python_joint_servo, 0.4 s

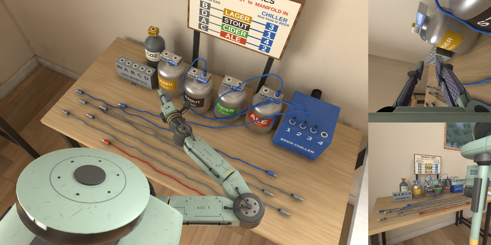R joints 73 97 -91 141 20 -21 -32, 691 169 953, 65 73 -19, 11 -35 -93, 28. Torso joints 574. Base. Camera 65 -249 1950, 47 23 -85, 46 -89 1
arm.servo_j([1.268, 1.693, -1.582, 2.465, 0.356, -0.358, -0.559])
arm.gripper.move(0.028)
torso.move(0.574)
base.move(0.000, 0.000, 0.000)

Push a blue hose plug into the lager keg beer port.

arm.servo_j([0.811, 1.810, -1.491, 2.414, 0.722, -0.867, -0.270])
